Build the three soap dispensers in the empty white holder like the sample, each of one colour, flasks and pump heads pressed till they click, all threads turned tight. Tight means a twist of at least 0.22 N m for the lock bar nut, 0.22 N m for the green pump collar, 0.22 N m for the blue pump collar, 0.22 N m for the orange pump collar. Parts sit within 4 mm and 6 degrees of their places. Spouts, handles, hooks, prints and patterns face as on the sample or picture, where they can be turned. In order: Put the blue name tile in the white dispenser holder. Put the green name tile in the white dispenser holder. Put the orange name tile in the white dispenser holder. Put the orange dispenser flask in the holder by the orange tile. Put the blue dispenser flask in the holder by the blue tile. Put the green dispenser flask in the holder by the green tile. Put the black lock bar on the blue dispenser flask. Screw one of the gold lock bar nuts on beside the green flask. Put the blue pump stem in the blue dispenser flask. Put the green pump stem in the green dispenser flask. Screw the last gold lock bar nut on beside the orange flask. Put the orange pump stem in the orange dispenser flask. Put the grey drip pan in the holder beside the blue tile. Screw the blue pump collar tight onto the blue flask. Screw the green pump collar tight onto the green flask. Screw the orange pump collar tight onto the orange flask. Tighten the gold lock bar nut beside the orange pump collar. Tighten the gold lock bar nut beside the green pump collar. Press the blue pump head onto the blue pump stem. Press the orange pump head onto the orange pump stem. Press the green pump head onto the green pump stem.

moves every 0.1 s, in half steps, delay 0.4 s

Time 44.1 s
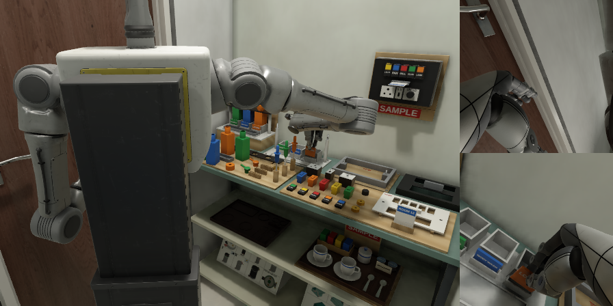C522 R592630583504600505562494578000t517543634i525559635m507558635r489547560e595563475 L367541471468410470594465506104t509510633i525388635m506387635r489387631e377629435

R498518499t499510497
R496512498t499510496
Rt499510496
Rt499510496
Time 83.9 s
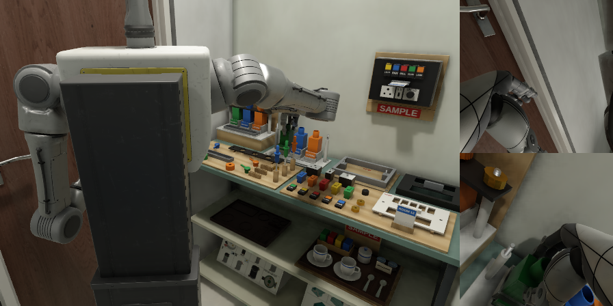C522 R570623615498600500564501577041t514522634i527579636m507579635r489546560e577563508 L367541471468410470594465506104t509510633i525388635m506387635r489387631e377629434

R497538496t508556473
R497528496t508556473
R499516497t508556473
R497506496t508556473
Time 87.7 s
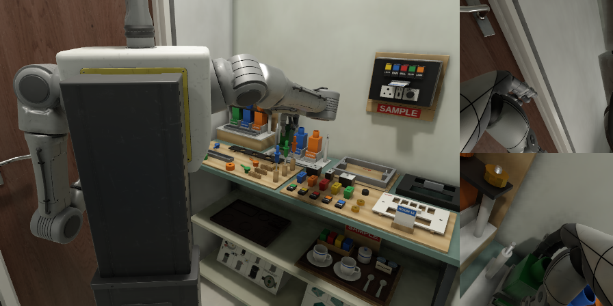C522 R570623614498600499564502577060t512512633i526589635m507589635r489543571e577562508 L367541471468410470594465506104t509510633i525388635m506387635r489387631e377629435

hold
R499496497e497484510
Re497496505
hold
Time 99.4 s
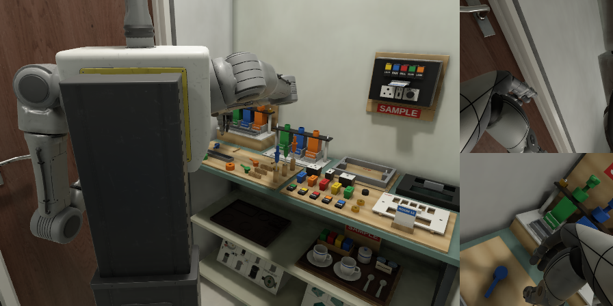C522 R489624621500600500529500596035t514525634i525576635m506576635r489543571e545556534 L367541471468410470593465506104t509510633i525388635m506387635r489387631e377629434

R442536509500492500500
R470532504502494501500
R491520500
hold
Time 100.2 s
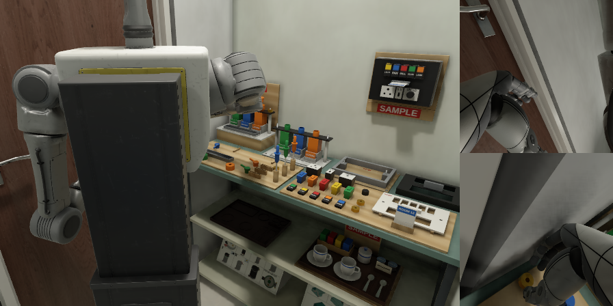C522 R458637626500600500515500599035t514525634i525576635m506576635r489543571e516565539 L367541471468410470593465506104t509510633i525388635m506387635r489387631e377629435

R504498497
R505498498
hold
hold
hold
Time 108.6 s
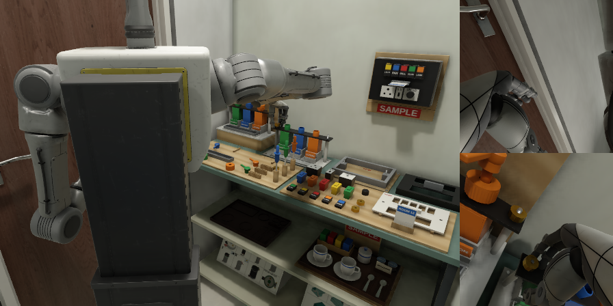C522 R557614617500600500574499567047t514522634i527591636m507579634r489545565e573546518 L367541471468410470594465506104t509510633i525388635m506387635r489387631e377629434

R476498519i501502501
R479498525i501505502
R481496526i502508502
R483498532i502509502m501504501
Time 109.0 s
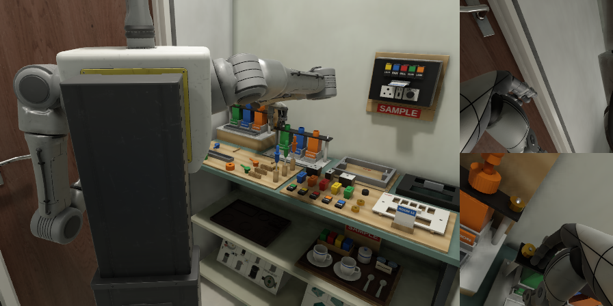C522 R554614612500600500575500567040t514521634i524575633m507580635r489544571e575546516 L367540470468410470594465506104t509510633i525388635m506387635r489387631e377629435

R491504536i502507501m502508502
R502506533i500502501m502511504
R514506528i499499500m502514505
R523506517i499498500m501516505
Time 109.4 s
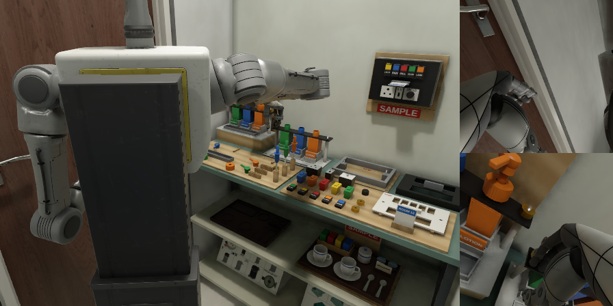C522 R550614616500600500575500566037t514522634i525576635m506573633r489544571e570548520 L367540470468410469594465506104t509510633i525388635m506387635r489387631e377629435

R529504502m500516504
R523498487e512492491
R514496474m499496499
R513496468m499493498
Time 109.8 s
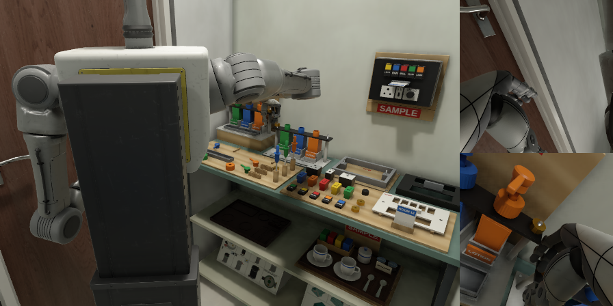C522 R549613624500600500574500567039t514522634i526581636m507573633r489544571e565549524 L366541471468410470593465506104t509510633i525388635m506387635r489387631e377629435

R515498469m499493498
R515498469m500492498
R508498465i498493499m500493499
R499498465i498489499m500497500
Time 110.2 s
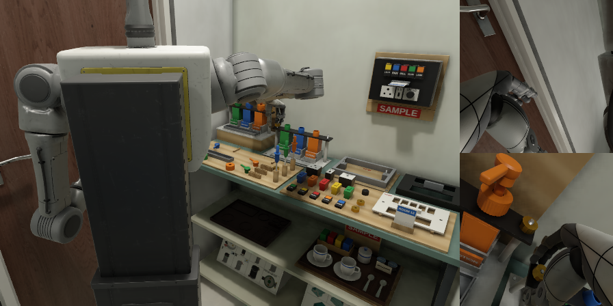C522 R555614622500600500574500567046t514521634i526580636m507587637r489544571e569547521 L367540471468410470594465506104t509510633i525388635m506387635r489387631e377628434

R486496467i498486498m500501500
R474496477i499485498m500502500
R469498490i500488498m500501500
R472498505i500496499
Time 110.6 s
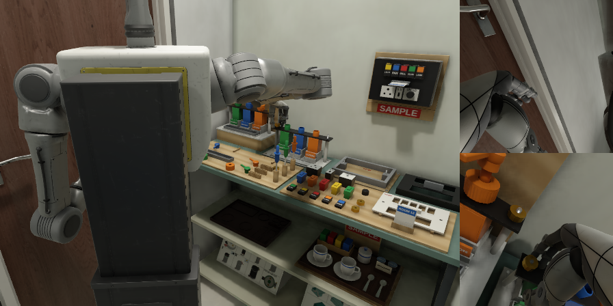C522 R558615616500600500574500567046t514521634i526589636m507578635r489544571e575546516 L367541471468410470594465506104t509510633i525388635m506387635r489387631e377628434

R478498520i500503501
R481498526i501506501
R481498526i501507502
R483498532i501509502e471498528
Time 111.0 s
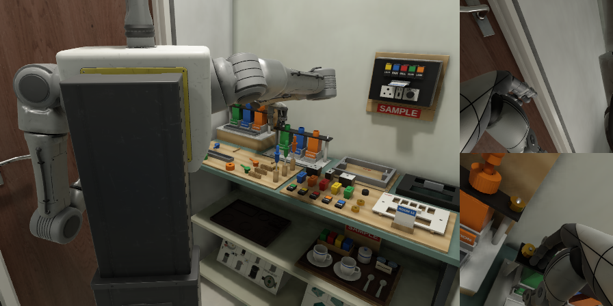C522 R554614612500600500575500567039t514521634i525574634m507580635r489544571e575547516 L367541470468410470594465506104t509510633i525388635m506387635r489387631e377628434

R492504535i501507501m502508502e473500524
R501504535i500502500m502512504
R514506528i500499500m502514505
R523506517m501516505
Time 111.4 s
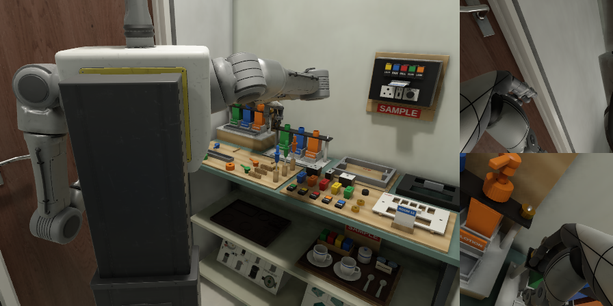C522 R550614616500600500575500566037t514522634i525576635m505574633r489544571e570548520 L367540470468410469594465506104t509510633i525388635m506387635r489387631e377628434

R529504502m501515504
R523498487m500507501
R514494474m499497499
R513494468m499493499
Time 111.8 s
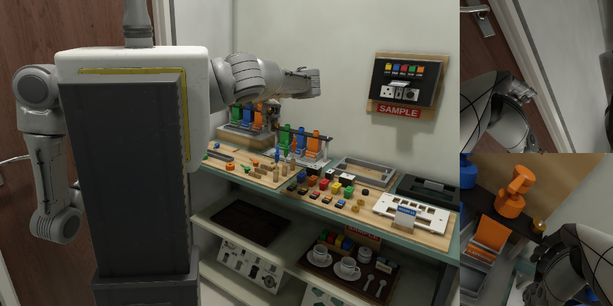C522 R549614624500600500574500567039t514522634i526581636m507573633r489544571e565548525 L366541471468410470593465506104t509510633i525388635m506387635r489387631e377629435

R515498469m499492498
R514500471m499492498
R508498465i498493499m499493498
R499498465i497490499m500497500
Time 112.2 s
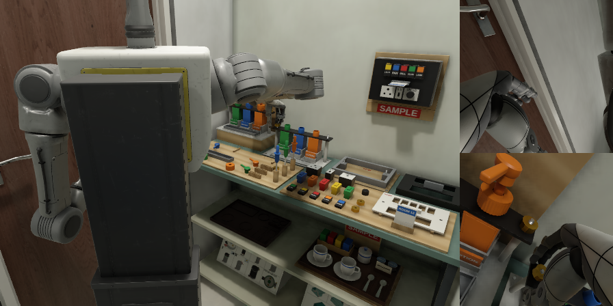C522 R554614622500600500574500567046t514521634i526580636m508587637r489544571e568548522 L367540471468410470594465506104t509510633i525388635m506387635r489387631e377629435

R486498467i497486498m500500501
R474498477i498485498m500502501
R469498490i500488498
R472498505e485500515
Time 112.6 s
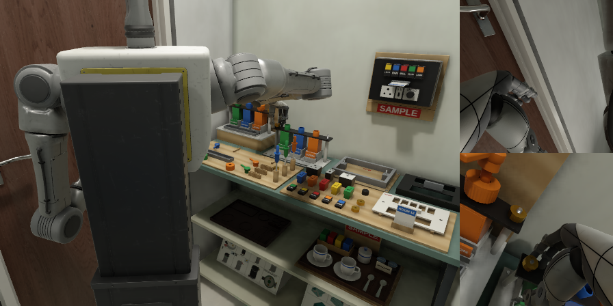C522 R557614617500600500574500567047t514521634i527590636m507579635r489544571e573547517 L367541471468410470594465506104t509510633i525388635m506387635r489387631e377629434

R478498520i501502501e478498524
R479498525i501506501
R481496526i501508502
R483498532i501510502
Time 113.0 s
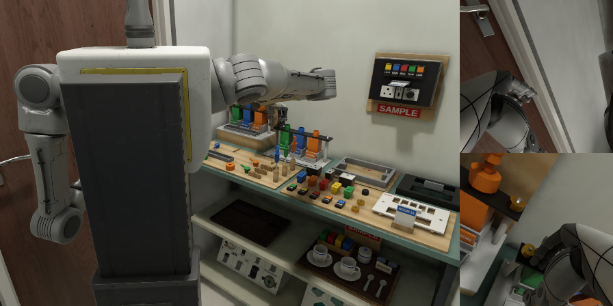C522 R554614612500600500575500567039t514521634i524575634m507580636r489544571e575547516 L367541470468410470594465506104t509510633i525388635m506387635r489387631e377629434

R491502536i501508501m502507501
R501506535i500502500m502511503
R514506528i500499500m502514504
R523504517i500498500m502517505
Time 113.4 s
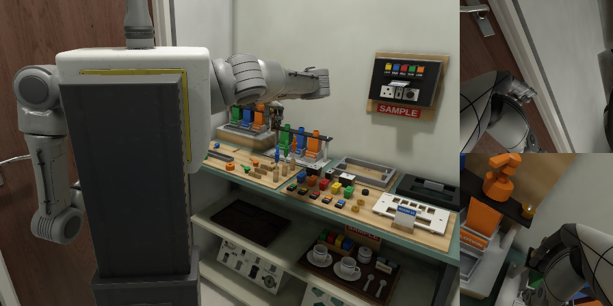C522 R550614617500600500575500566037t514522634i525577635m505572633r489544571e569547521 L367540470468410469594465506104t509510633i525388635m506387635r489387631e377629435

R529504502m502517505
R532500492m500509502
R536496488m499497499
R531496490m498493498
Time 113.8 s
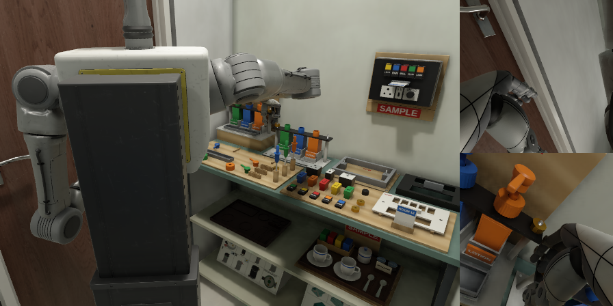C522 R549614624500600500574500567039t514522634i526581636m507572632r489544571e565548525 L366541471468410470593465506104t509510633i525388635m506387635r489387631e377629435

R515498494m499492498
hold
hold
hold
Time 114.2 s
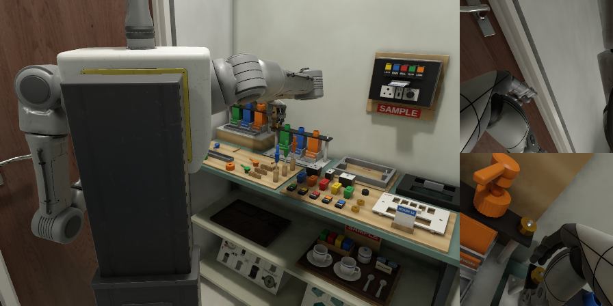C522 R557615623500600500575500567045t514521634i526580636m508586636r489544571e568548522 L367540471468410470594465506104t509510633i525388635m506387635r489387631e377629435

R484496487
R474496477
R487496474
R504498472e516488488
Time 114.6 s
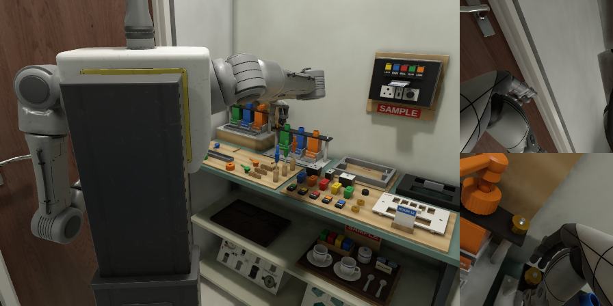C522 R558615623500600500574500567042t514521634i526580636m507580635r489544571e568548522 L367541471468410470594465506104t509510633i525388635m506387635r489387631e377629435

R508498468i499495499e519490483
R503498465i498491499m500497500
R492498466i497488499m500499500
R481498469i498485498
